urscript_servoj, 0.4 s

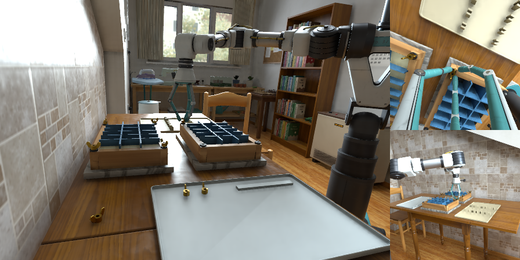R joints 66 102 -71 106 92 -79 -124, 369 -661 91, 0 0 -100, -63 78 0, 18, tips 0 -15 200, 14 8 199, -13 8 200. Torso joints 273. Base. Camera 1143 -177 288, -85 -47 -26, -49 87 5
servoj([1.1534, 1.7820, -1.2373, 1.8526, 1.6128, -1.3717, -2.1613])
rq_move(228)
set_thumb([0.000, -0.015, 0.200])
set_index([0.014, 0.008, 0.199])
set_middle([-0.013, 0.008, 0.200])
set_torso([0.273])
set_base([0.000, 0.000, 0.0000])

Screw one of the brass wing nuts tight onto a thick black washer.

servoj([1.1971, 1.7773, -1.2770, 1.8727, 1.5975, -1.3753, -1.1936])
set_middle([-0.013, 0.007, 0.199])
set_torso([0.274])
set_base([0.000, 0.000, 0.0001])
